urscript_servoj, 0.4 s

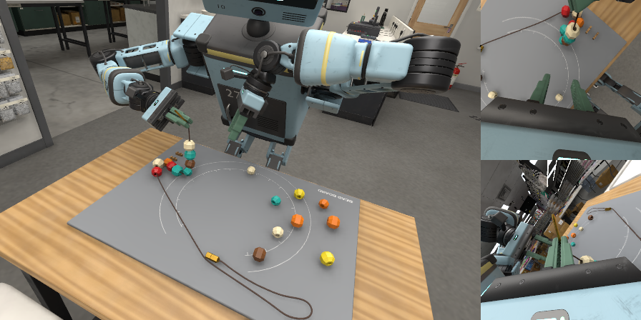R joints 93 60 -76 131 -24 5 -45, 445 -48 160, 28 96 1, 74 -21 -64, 4. L joints 150 36 -100 135 93 -66 37, 387 62 141, 25 -26 -93, -88 -46 -11, 42. Torso joints 327. Base. Camera 961 307 475, -78 -29 -56, -42 90 11
servoj([1.6259, 1.0393, -1.3195, 2.2794, -0.4116, 0.0789, -0.7806]) # right
rq_move(247) # right
servoj([2.6175, 0.6242, -1.7389, 2.3543, 1.6252, -1.1541, 0.6427]) # left
rq_move(159) # left
set_torso([0.327])
set_base([0.000, 0.000, 0.0000])

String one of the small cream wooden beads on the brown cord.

servoj([1.6305, 1.0398, -1.3212, 2.2807, -0.4108, 0.0777, -0.7787]) # right
rq_move(255) # right
servoj([2.5437, 0.5857, -1.8474, 2.3221, 1.7643, -1.2861, 0.2028]) # left
set_torso([0.326])
set_base([0.000, 0.000, -0.0005])
